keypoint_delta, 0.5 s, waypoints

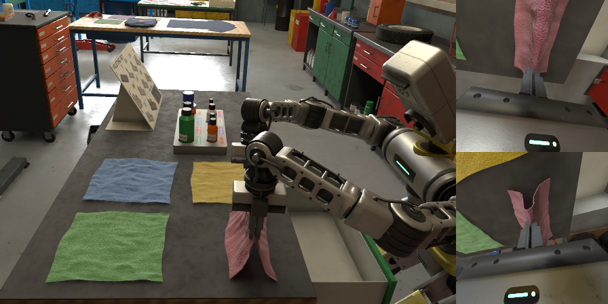R 89 545 846, -1 95 -31, 100 0 -1, 2. L 90 546 673, 0 100 0, 100 0 -1, 2. Base. Camera 1474, 3 46 89, 100 -6 0

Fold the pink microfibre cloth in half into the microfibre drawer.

R540460519495500502505500502 L540460521505500498495500498 B500500500
